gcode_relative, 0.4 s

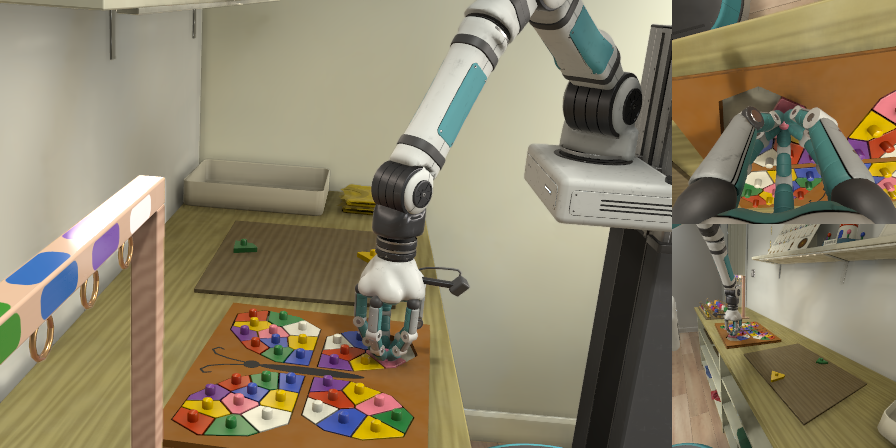R 438 409 794, 0 0 -100, 91 42 0, 8, tips 0 -12 147, 12 -4 147, 8 10 147, -7 9 147, -12 -4 146. Base. Camera 493 1521 1313, 3 -96 -28, -100 -5 7

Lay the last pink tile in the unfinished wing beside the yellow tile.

G91 G1 X0.0 Y0.0 Z0.0 A0.0 B0.0 C0.0 S11.9
M100 (thumb) 0.0 -8.7 4.2
M100 (index) 10.6 -2.6 6.0
M100 (middle) 6.7 8.8 5.9
M100 (ring) -6.7 10.8 6.9
M100 (little) -10.0 -2.5 6.0
